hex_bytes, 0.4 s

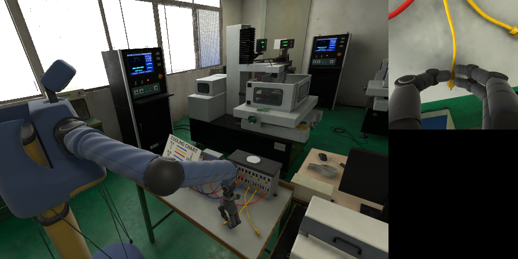R 129 910 759, 0 100 0, 53 0 -85, 5, tips 0 -16 158, 15 10 160, -15 13 160. Base. Camera 1787, -3 40 92, 100 7 0

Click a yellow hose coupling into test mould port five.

8047F94B58087EDD58FFF80083A7EE8007E57F38007DC7EE800800800
